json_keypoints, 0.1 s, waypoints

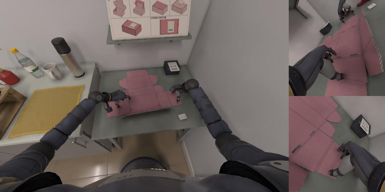R 574 -255 24, -13 -2 -99, 98 15 -13, 53, tips 15 1 124, 15 93 125, 6 44 74, -10 40 66, -22 39 60. L 541 115 27, 12 -17 -98, -56 80 -20, 52, tips 16 -2 125, 15 -93 125, 6 -44 74, -10 -40 66, -21 -39 59. Base. Head -3 54. Camera 121 -4 671, 59 -3 -81, -5 -100 0
{"right": {"points": [590.0, -252.6, 142.4, 538.3, -260.0, 28.4, 609.7, -249.3, 18.6], "thumb": [15.2, 0.5, 124.2], "index": [15.1, 93.0, 125.4], "middle": [6.3, 43.6, 74.4], "ring": [-9.8, 40.1, 66.3], "little": [-21.6, 39.4, 59.7]}, "left": {"points": [526.9, 135.4, 144.1, 520.9, 144.3, 19.3, 561.1, 86.6, 33.9], "thumb": [15.5, -1.6, 124.6], "index": [15.2, -93.2, 125.3], "middle": [6.3, -43.6, 74.1], "ring": [-9.6, -40.0, 65.9], "little": [-21.0, -39.2, 59.4]}, "base": [0.0, 0.0, 0.000], "head": [-0.053, 0.943]}

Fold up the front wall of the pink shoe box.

{"right": {"points": [609.0, -252.6, 148.9, 556.8, -260.0, 35.1, 628.3, -249.7, 25.1], "index": [14.6, 92.7, 125.4], "middle": [6.3, 43.6, 74.1], "ring": [-10.3, 40.1, 66.3], "little": [-20.6, 39.2, 59.2]}, "left": {"points": [526.7, 135.6, 137.7, 520.6, 145.5, 12.7, 561.6, 85.9, 27.8], "thumb": [13.6, -0.1, 124.6], "index": [15.2, -93.4, 125.3], "middle": [6.3, -43.7, 74.2], "ring": [-9.6, -39.9, 65.9], "little": [-21.6, -39.2, 59.5]}, "base": [0.2, 0.0, 0.001], "head": [-0.071, 0.951]}
